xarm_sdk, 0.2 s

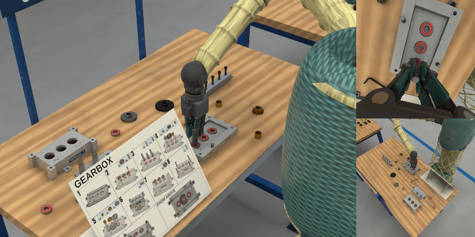R 588 -193 75, 0 0 -100, -99 15 0, 13. Base. Camera -147 1079 1242, 43 -68 -60, -85 -52 -2
arm.set_servo_cartesian([588.3, -192.9, 75.0, 179.9, -0.1, -98.5])
arm.set_gripper_position(101)
base.move(0.0, 0.0, 0.0)

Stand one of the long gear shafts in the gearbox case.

arm.set_servo_cartesian([587.9, -192.6, 70.7, 179.9, -0.1, -98.5])
arm.set_gripper_position(53)
base.move(-0.1, 0.0, 0.0)
